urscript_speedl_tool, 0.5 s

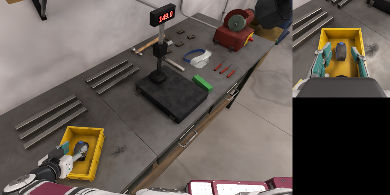R -279 612 251, 4 69 73, 100 1 -7, 58. Camera 662, -1 77 63, 100 1 0

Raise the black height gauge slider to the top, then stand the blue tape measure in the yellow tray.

speedl(in_tool([0.016, -0.002, -0.156, 0.00, -0.01, 0.00]), a=5)
rq_move(133)
